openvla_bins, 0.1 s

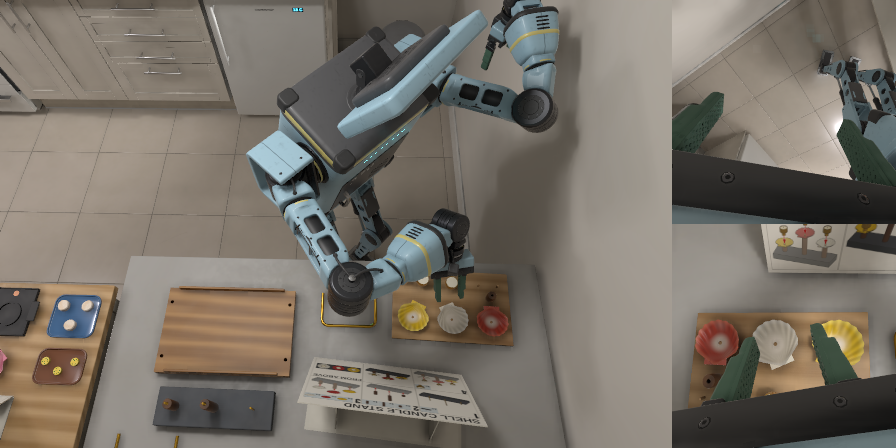R 300 187 1235, 10 89 45, -99 14 -5, 50. L 475 -496 1367, 1 45 90, -73 62 -30, 110. Base. Camera 1378, -2 -45 -89

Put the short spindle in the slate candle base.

146 123 130 128 128 130 117 128 128 128 128 128 128 255 128 128 128
